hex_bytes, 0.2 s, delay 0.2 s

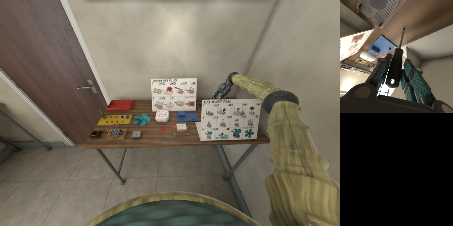R 374 542 779, -61 67 -42, 56 0 -83, 32. Camera 708, 0 66 75, 100 0 0

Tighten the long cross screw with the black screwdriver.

80A80380B7F98BB804CBE
